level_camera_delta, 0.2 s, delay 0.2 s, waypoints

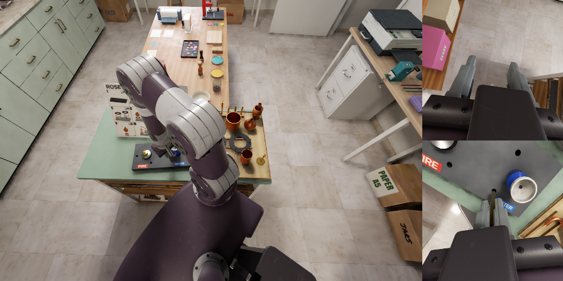R -207 751 365, -8 99 7, 70 0 72, 9. L -563 627 -157, -70 71 0, -1 -1 100, 52. Base. Head -55 60. Camera 871, 0 86 50, 100 0 0

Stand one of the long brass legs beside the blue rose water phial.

R500510502500500500491 L500500500500500500500 B500500500
